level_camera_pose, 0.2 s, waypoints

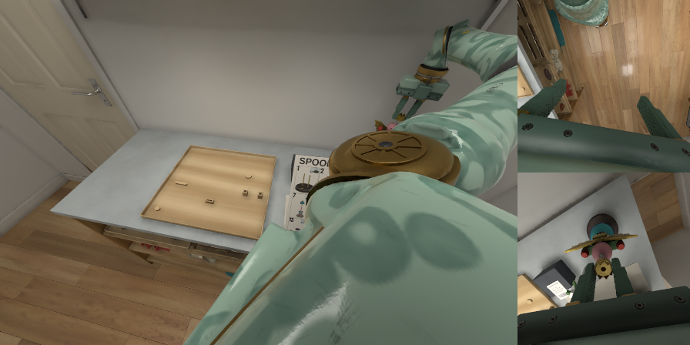R 495 314 545, 0 100 -1, 90 -1 -44, 25. L -397 225 -123, 0 100 0, -57 0 -82, 110. Base. Head -55 48. Camera 601, 0 74 67, 100 0 0
R624579386500600499590499456025 L401556219500600500443500418110 B500500500 E500500

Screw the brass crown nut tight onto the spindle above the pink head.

R624581387500600499590499457000
